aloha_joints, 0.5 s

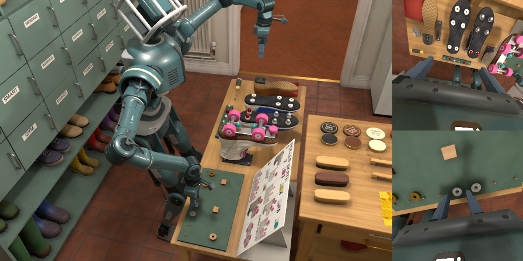R joints 74 83 -116 115 -113 54 41, 294 -394 48, 0 0 -100, -1 -100 0, 40. L joints 123 42 -105 90 114 -98 46, 472 223 435, 0 0 -100, 0 -100 0, 110. Torso joints 458. Base. Camera 624 -1265 1257, -24 71 -66, 96 27 -7
[2.152, 0.740, -1.829, 1.573, 1.993, -1.715, 0.808, 1.00, 1.285, 1.450, -2.020, 2.014, -1.974, 0.939, 0.720, 0.36, 0.458, 0.000, 0.000, 0.000]

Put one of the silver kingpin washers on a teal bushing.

[2.152, 0.741, -1.829, 1.575, 1.993, -1.714, 0.809, 1.00, 1.308, 1.388, -2.125, 1.960, -2.005, 0.858, 0.763, 0.36, 0.458, 0.000, 0.000, 0.000]
